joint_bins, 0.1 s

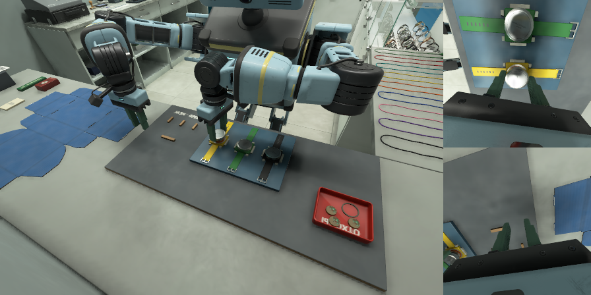R joints 145 43 -105 98 -73 89 53, 532 -226 88, 0 1 -100, 0 -100 -1, 29. L joints 133 16 -89 103 -79 91 167, 445 12 61, 0 0 -100, 99 -17 0, 46. Torso joints 325. Base. Camera 869 262 493, -61 -35 -71, -45 89 -5

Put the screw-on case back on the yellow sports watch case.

128 128 128 128 128 128 128 68 127 128 127 128 127 127 128 84 128 128 128 128
